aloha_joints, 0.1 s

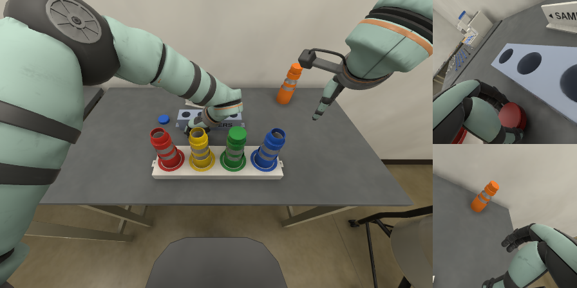R joints 146 81 -116 130 -127 105 -103, 449 -255 209, 0 0 -100, 76 -65 0, 58, tips 12 4 104, 18 74 105, 4 75 105. L joints 127 19 -124 84 -98 97 -55, 513 63 20, -1 0 -100, -17 -99 0, 37, tips 13 -14 105, 18 -64 105, 4 -63 105. Torso joints 191. Base. Head 0 43. Camera 174 -2 440, 59 0 -81, 0 -100 0
[2.219, 0.330, -2.166, 1.462, -1.711, 1.686, -0.966, 0.45, 0.013, -0.014, 0.105, 0.018, -0.064, 0.105, 0.004, -0.063, 0.105, 2.553, 1.417, -2.021, 2.261, -2.209, 1.825, -1.801, 0.72, 0.012, 0.004, 0.104, 0.018, 0.074, 0.105, 0.004, 0.075, 0.105, 0.191, 0.000, 0.000, 0.000, 0.000, 0.751]

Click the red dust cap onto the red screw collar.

[2.284, 0.361, -2.158, 1.480, -1.688, 1.726, -1.019, 0.27, 0.016, -0.047, 0.094, 0.017, -0.041, 0.099, 0.004, -0.051, 0.102, 2.554, 1.418, -2.021, 2.262, -2.210, 1.825, -1.801, 0.72, 0.012, 0.004, 0.104, 0.019, 0.074, 0.105, 0.004, 0.075, 0.106, 0.191, 0.000, 0.000, 0.000, 0.000, 0.751]
